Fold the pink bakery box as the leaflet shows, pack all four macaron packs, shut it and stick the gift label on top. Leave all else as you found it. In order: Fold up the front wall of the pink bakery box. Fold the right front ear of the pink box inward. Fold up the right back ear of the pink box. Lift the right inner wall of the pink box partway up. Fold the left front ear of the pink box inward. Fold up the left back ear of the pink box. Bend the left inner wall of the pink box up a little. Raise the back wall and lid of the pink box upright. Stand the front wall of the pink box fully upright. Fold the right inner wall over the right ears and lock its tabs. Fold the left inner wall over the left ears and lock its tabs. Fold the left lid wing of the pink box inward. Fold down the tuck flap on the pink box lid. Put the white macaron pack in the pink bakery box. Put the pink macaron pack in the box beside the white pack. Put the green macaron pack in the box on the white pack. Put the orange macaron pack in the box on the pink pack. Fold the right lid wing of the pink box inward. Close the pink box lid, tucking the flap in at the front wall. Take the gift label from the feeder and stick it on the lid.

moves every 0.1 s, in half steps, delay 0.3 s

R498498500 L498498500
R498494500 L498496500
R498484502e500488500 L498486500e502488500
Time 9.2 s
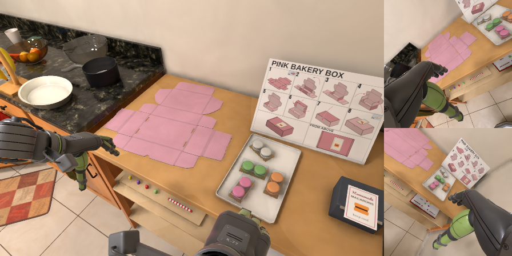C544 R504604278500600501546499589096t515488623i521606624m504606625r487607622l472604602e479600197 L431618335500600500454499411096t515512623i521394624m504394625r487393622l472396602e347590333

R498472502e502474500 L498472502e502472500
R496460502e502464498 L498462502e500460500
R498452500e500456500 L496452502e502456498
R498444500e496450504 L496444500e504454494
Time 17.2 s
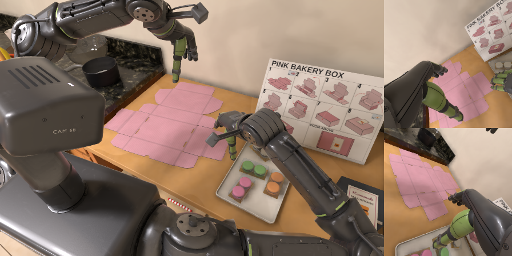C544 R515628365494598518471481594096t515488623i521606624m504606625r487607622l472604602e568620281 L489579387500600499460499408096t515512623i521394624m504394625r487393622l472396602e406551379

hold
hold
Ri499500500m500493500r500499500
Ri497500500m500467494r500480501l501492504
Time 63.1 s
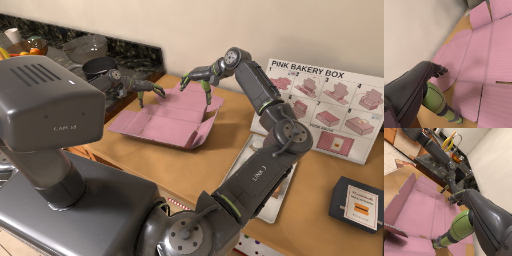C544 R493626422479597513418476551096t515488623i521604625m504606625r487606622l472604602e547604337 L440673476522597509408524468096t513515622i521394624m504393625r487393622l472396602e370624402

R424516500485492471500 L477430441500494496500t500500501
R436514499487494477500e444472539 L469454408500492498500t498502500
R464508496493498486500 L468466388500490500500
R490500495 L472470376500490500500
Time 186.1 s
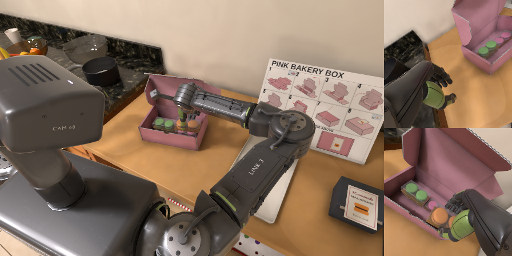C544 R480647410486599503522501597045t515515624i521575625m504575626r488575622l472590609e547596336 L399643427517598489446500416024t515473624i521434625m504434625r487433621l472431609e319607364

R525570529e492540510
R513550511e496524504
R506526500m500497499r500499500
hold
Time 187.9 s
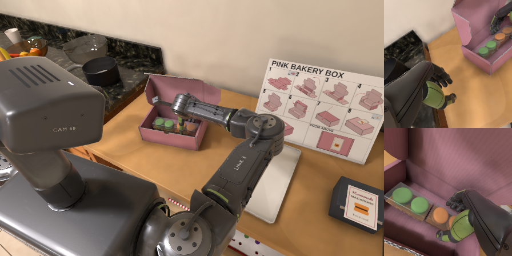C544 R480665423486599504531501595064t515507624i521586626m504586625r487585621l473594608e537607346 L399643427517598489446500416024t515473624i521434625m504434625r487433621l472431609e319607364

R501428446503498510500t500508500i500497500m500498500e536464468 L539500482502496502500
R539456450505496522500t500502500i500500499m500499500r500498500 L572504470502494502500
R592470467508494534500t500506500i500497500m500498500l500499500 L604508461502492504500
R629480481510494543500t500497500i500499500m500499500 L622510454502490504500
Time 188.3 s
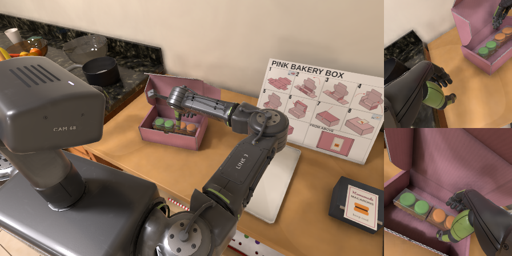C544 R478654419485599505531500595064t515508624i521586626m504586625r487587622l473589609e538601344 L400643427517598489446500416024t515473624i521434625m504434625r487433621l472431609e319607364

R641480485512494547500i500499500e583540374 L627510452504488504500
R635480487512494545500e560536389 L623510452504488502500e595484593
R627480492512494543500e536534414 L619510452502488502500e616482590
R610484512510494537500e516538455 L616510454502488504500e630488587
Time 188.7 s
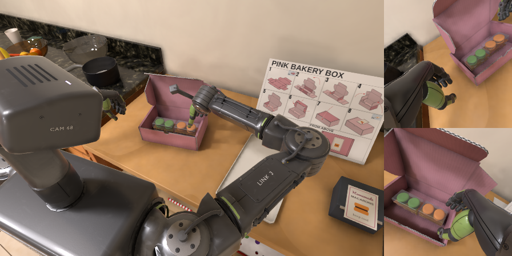C544 R493646412463592509527501596056t515513624i521584625m504584625r487585622l473587609e556604325 L419645419515599492451500413024t515473624i521434625m504434625r487433621l472431609e328608377

R588488541509496528500 L616516456502490504500e640498573
R560492573505496516500 L604526465502492502500e629508553
R533498598502498506500 L581546478502494500500e605520531
R509498603 L553562489502496500500
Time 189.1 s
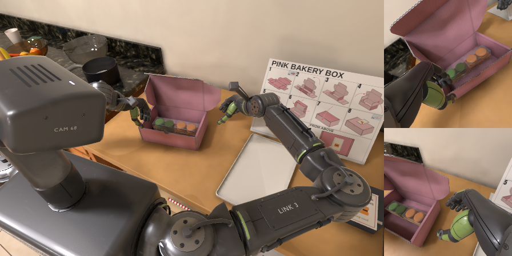C544 R519642411436576514522501597059t515509624i521584625m504584625r487585622l473587609e565612307 L445648409513599495459501409024t515473624i521434625m504434625r487433621l472431609e352605397

R493498590500500500500 L524574495
R486494573 L508574498
R483498561 L500574496
R486498543 L498560496e502532496
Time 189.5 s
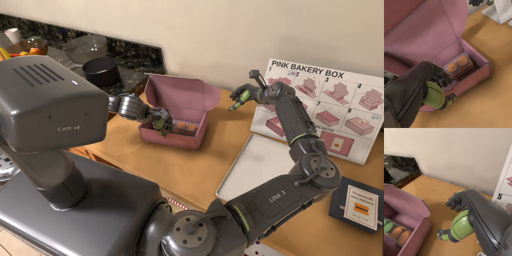C544 R529641430430570514520501598060t515509624i521584625m504584625r487585622l473587609e557616323 L464658404511599497464501407024t515473624i521434625m504434625r487433621l472431609e375609404

R491498520 L498536498e500516498
L500520500e502510498
L498516498
L498518496m500498501
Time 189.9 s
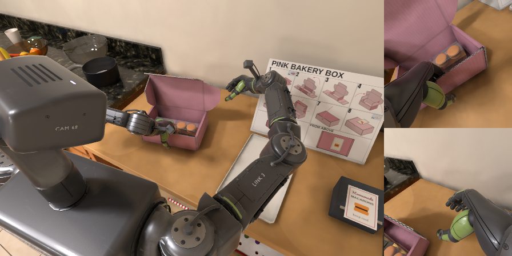C544 R527641444430569514520500598060t515509624i521584625m504584625r487585622l473587609e545615338 L465673404511599497464501407024t515473624i521434625m504434625r487433621l472431609e377618404

Lm500497502
L496516494
Li500499501m500496504
Li500498501m500495504
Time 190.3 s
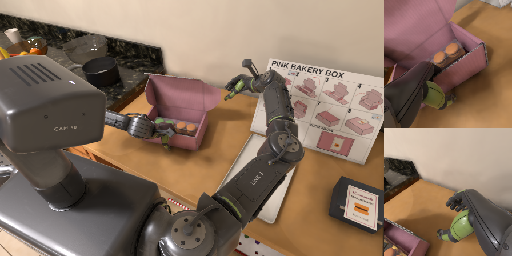C544 R527641444430570515520500598060t515509624i521584625m504584625r487585622l473587609e545615339 L465675405512599499464503407022t515473624i521435625m504436623r487433621l472431609e377619404

R484498499 Lr500499501
R456498498500502500500 Lm500494504
R445498477
R455498442e553492439 Lm500493505
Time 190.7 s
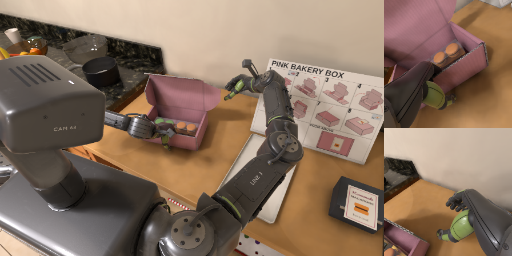C544 R526641444430570515521500598060t515509624i521584625m504584625r487585622l473587609e545615339 L465675405512599499464504407022t515473624i521435625m504436623r487433621l472431609e377619404

R466498422e558490431 Li500497501m500492505
R466500428e543494442
R464502450e524496465 Lm500491505
R463502474t501494500
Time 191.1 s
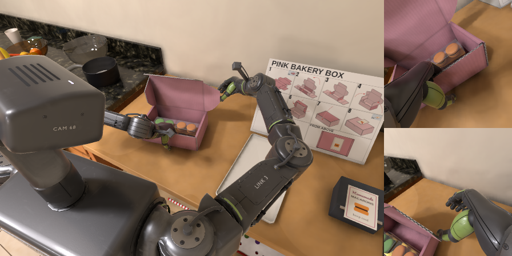C544 R517641439430570515522500598059t514510624i521584625m504584625r487585622l473587609e551615332 L465675405512599499464504407022t515473624i521435625m504436624r487433621l472431609e377619404

R462496494 Li500498500m500490505
R460496506t501493500
R457494514t501496500i500498500m500498500r500498500l500498500 Lm500489506
R453494516t502498500
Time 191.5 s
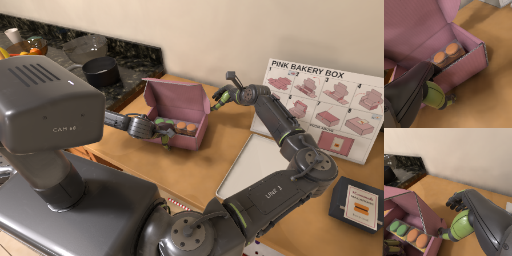C544 R510642428430570516522500598056t514512624i521584625m504584625r487585622l473587609e557613323 L465675405512599499464504407023t515473624i521434626m504436624r487433622l472431609e377619404

R461496512t502500500m500499500 Li500501500m500488506
Rt503501500
Rt503501500 Lm500487506
Rt503502500 Lm500486506
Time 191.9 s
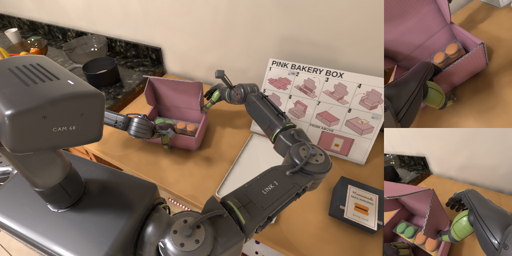C544 R502641430430570515521500598059t514508624i521583625m504583625r487584622l473585609e555612327 L465675405512599499464504407024t515473624i521432626m504436624r487433622l472431609e377619404

Rt502502501 Li500501500
R496498500t501507501i500494500m500494500r500494500l500495500 Lm500485506
R490500503t500513500i500488500m500488500r500488500l500489500
R482504509t500511500i500488500m500488500r500488500l500489500 Lm500484506
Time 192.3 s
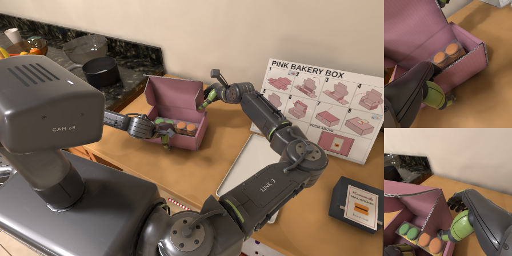C544 R500641431430570515521500598058t515510624i521582625m504582625r487583622l473585609e554612328 L465675405512599499464504407023t515473624i521433626m504436624r487433622l472431609e377619404

R479506513t500511500i500488500m500488500r500488500l500489500
R477506511500498500500t501511500i500502500m500501500r500488500l500489500
R481502511t501504499i500498499m500499499r500496500l500495500e489492515 Lm500483506
R483500513t502513496i500494498m500497498r501497499e489490513
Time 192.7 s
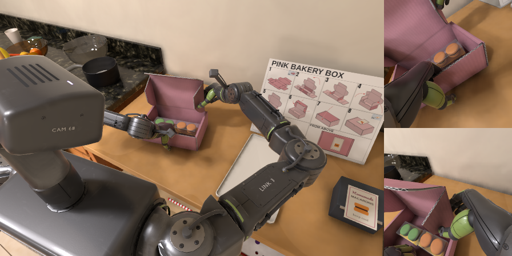C544 R498641432430570515521500598040t514518625i521573625m504573626r487573622l473575609e553612329 L465675405512599499464504407023t515473624i521434626m504435624r487433622l472431609e377619404

R485498515t502521493i500486497m500492498e487498515
R487498515t503523492i500487497m500493498r501496499 Lm500482506
R491498512t502520494i499487497m500493499r500497499l500499500
R498496508t501513496i499487496m500494499l500495500
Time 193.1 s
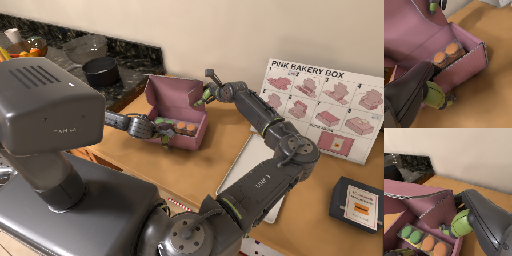C544 R494642435430570514520500598025t515527623i521567624m504568624r488566622l473567610e550611333 L465675404512599499464504407024t515473624i521434626m504435625r487433622l472431609e377619404

R498496508t500505499i500490497r500499500l500494500
R498496508t500503500i500491498m500496500l500494500
Rt501505499i500491498l500496500
Rt501510497i500490497m500497500r500499500
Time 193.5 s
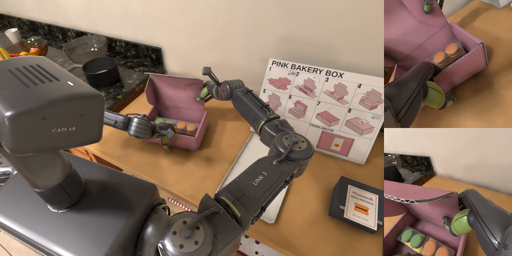C544 R493642437430570515521500598004t516541620i520560623m504560623r488562620l472565610e549612335 L465675404512599499464504407024t515473624i521434626m504435625r487433622l472431609e377619404

Rt502514495i500490496m500497499
Rt502515494i500489496r500498500
Rt502516494i499487495m500494498l500497500 Lm500482506
Ri499486495
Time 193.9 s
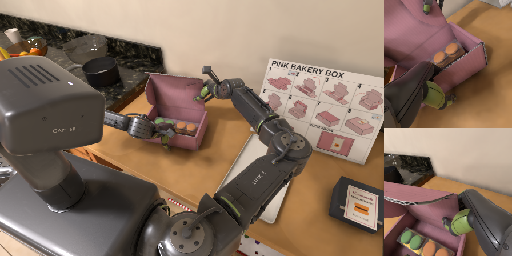C544 R493641438430570515521500598003t515539621i521557624m504558624r488561621l472559610e548612336 L465675404512599499464504407024t515473624i521434626m504434625r487433622l472431609e377619404

Rt502516494m501494498r500498500
Rt502517494i499485495m501493498l500498500
Rt502518493m501493497
hold
Rt501510496i500492497m500496498
Rt500500499i501500500m500501500l500501500
Rt500498500i501502500m500503500r500503500l500503500
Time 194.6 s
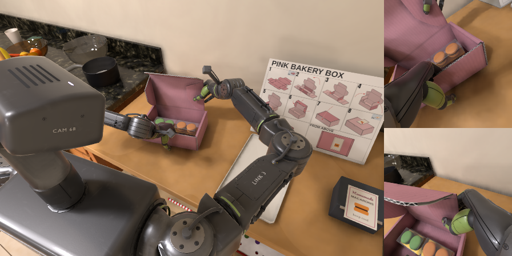C544 R493641438430570515521500598003t515539622i520557625m504557624r488558621l472555610e548612336 L465675404512599499464504407024t515473624i521434626m504434625r487433622l472431609e377619404

Rt500497500i500504500m500504500r500505500l500505500
hold
Rt501499500m500502500
Rl500501500
hold
